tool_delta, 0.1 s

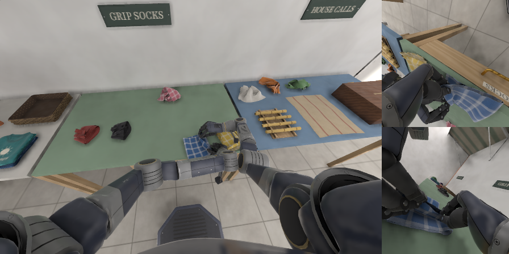R 66 660 441, -64 76 -3, -76 -64 -2, 0, tips 14 38 125, 21 50 126, 3 52 126, -12 47 121, -28 49 109. L 109 658 340, -58 52 63, -76 -62 -19, 0, tips 15 -40 126, 21 -52 126, 4 -54 127, -12 -47 122, -28 -48 109. Base. Camera 1492, 0 79 61, 100 0 0

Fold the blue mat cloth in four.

R498501500500499500501t505535482i497480490m501489494r500500500l500500500 L501499498501500500500t504463481i498522490m500513493r500500500l500500500 B500500500
